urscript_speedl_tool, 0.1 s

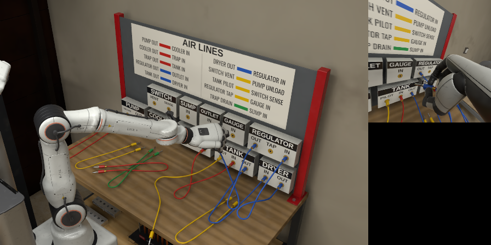R 141 962 1372, 33 83 45, 92 -39 4, 0, tips 24 50 154, 27 78 157, 9 64 89, -14 61 79, -31 59 72. Base. Camera 1251, 0 53 85, 100 0 0

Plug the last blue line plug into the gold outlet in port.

speedl(in_tool([0.129, -0.019, 0.029, -0.10, -0.06, 0.57]), a=5)
rq_move(255)
set_thumb([0.000, 0.000, 0.000])
set_index([0.000, 0.000, 0.000])
set_middle([0.000, 0.000, 0.000])
set_ring([0.000, 0.000, 0.000])
set_little([0.000, 0.000, 0.000])
set_base([0.000, 0.000, 0.00])
